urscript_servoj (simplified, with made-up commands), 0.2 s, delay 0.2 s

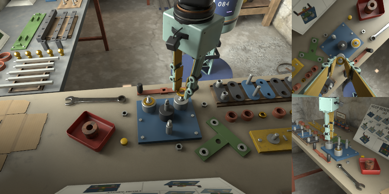R joints 26 48 99 0 33 27, 759 -348 108, 0 0 -100, -80 -60 0, 37. Torso joints 166. Camera 1179 -469 562, -65 0 -76, 6 100 -5
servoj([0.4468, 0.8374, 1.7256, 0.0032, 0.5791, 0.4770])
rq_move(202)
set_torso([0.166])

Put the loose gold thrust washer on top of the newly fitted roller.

servoj([0.4454, 0.8404, 1.7251, -0.0011, 0.5760, 0.4817])
rq_move(207)
